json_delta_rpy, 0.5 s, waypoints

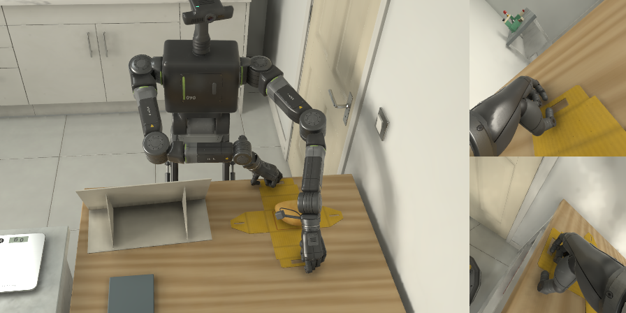R 323 247 -2, 0 0 -100, -9 100 0, 28, tips 16 17 106, 16 77 108, 6 43 75, -10 40 66, -21 39 60. L 697 342 -2, 2 0 -100, -100 -8 -2, 8, tips 18 -30 107, 18 -64 107, 6 -43 74, -10 -40 66, -21 -39 59. Base. Camera 1708 -23 1466, -72 7 -69, 6 100 5

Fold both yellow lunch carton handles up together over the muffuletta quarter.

{"right": {"position": {"x": -0.8, "y": -0.1, "z": -3.9}, "rotation": {"roll": -0.4, "pitch": -0.2, "yaw": 0.0}, "thumb": {"thumb_x": -0.1, "thumb_y": -0.6, "thumb_z": -0.1}, "index": {"index_x": -0.1, "index_y": 0.2, "index_z": -0.2}, "middle": {"middle_x": 0.0, "middle_y": 0.0, "middle_z": -0.7}, "little": {"little_x": 0.3, "little_y": -0.7, "little_z": -0.6}}, "left": {"position": {"x": 0.2, "y": -0.1, "z": -3.6}, "grip": 0.09, "thumb": {"thumb_x": 0.1, "thumb_y": -0.1, "thumb_z": 0.0}, "index": {"index_x": 0.0, "index_y": -0.1, "index_z": -0.1}, "middle": {"middle_x": -0.1, "middle_y": -0.4, "middle_z": 0.4}, "ring": {"ring_x": -0.1, "ring_y": -0.2, "ring_z": 0.0}, "little": {"little_x": -0.5, "little_y": 0.0, "little_z": 0.3}}}
